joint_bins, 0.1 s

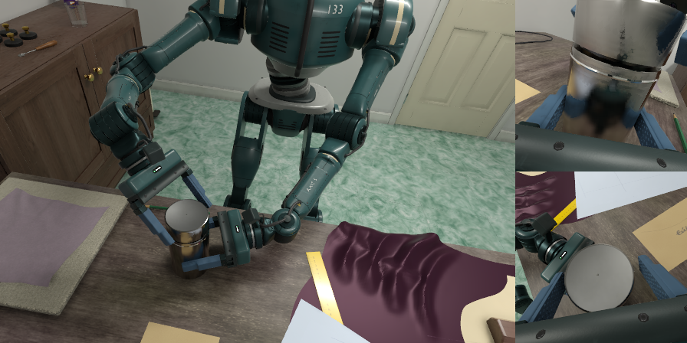R joints 59 37 -49 72 -88 68 -47, 614 -170 150, 29 65 -70, 92 -40 0, 95. L joints 48 -15 -28 26 -70 42 -107, 614 -176 62, 37 -92 -10, -93 -37 0, 79. Torso joints 375. Camera 977 -31 613, -75 -4 -66, -13 99 9

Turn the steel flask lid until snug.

134 121 127 111 133 142 107 220 128 128 128 128 128 128 128 160 128
